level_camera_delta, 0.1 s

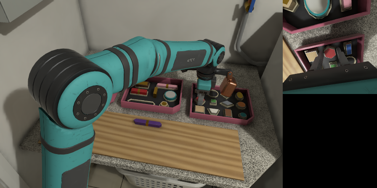R 234 651 677, 0 100 0, 21 0 98, 43. Camera 678, -2 68 74, 100 2 0

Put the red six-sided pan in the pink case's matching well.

R500502500500500500505
